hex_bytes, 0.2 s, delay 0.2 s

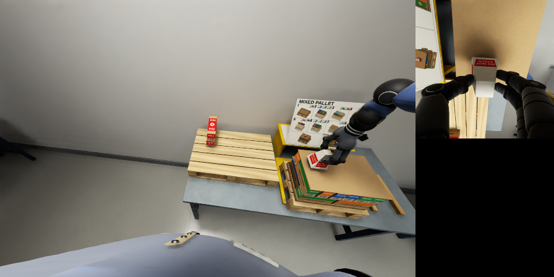R 594 625 415, -1 100 0, -14 0 -99, 41, tips 0 -32 176, 15 31 178, -15 31 178. Base. Camera 995, -1 76 64, 100 1 0

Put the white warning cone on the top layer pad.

A2F87E7EF800800800D33800800800800800800800800800800800800
